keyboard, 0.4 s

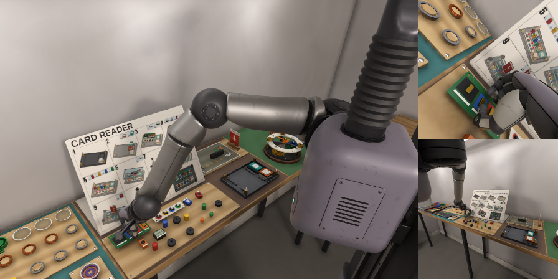R -198 710 605, 0 100 0, -67 0 74, 12, tips 14 22 91, 15 57 92, 5 36 63, -8 34 56. Base. Camera 724, 3 52 85, 100 -6 0

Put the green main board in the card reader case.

> f3 x1
